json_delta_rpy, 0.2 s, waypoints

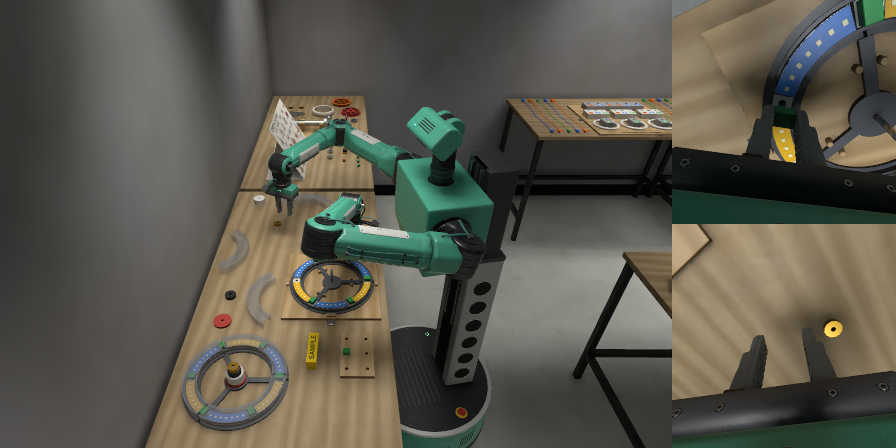R 539 -341 125, 0 0 -100, 82 -57 0, 37. L 322 -108 74, 0 0 -100, 65 76 0, 21. Base. Camera 577 1145 1104, -13 -80 -58, -99 17 -1

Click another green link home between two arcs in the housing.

{"right": {"position": {"x": 0.2, "y": 1.5, "z": 0.4}, "rotation": {"roll": -0.4, "pitch": 0.3, "yaw": -0.6}}, "left": {"position": {"x": 0.2, "y": -3.6, "z": -13.1}, "rotation": {"roll": -0.3, "pitch": -0.1, "yaw": -0.1}, "grip": 0.00}, "base": {"forward": 0.0, "left": 0.1, "turn_left": 0.0}}
